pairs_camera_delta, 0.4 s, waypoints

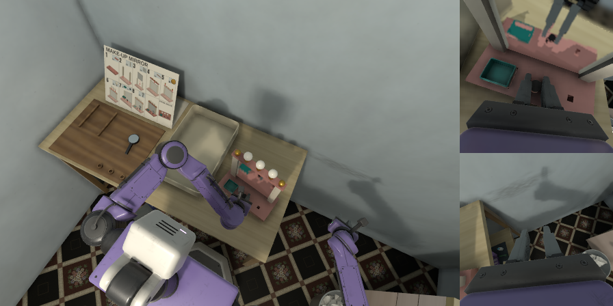R 458 274 1015, 42 -16 89, 77 59 -25, 30. L 67 193 1143, 29 -25 93, 89 43 -16, 23. Base. Camera 1935, 4 -44 -89

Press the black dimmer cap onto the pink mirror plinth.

R: position x=+0 y=+0 z=+0 | L: position x=+0 y=+3 z=+6 rotation rx=+0.0 ry=-0.1 rz=+0.0 grip=-22 | base forward=+0 left=+0 turn_left=+0.0
